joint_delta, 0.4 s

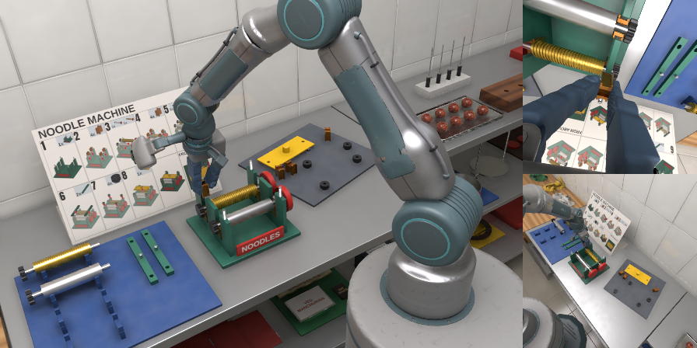R joints -13 29 107 -9 33 32, 591 109 147, 20 -4 -98, 21 98 1, 17. Torso joints 233. Base. Camera -326 705 928, 62 -54 -57, -68 -73 -5

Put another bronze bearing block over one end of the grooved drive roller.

R500505505497490503483 B500500500
